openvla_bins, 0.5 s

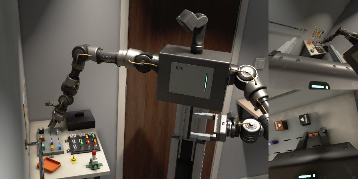R -519 236 2058, -52 83 21, -28 -40 87, 40. L 245 142 1334, -96 -9 26, 26 -58 78, 110. Base. Camera 1108, 5 -91 -40

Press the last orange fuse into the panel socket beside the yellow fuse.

128 128 128 128 128 128 0 128 128 128 128 128 128 255 128 128 128
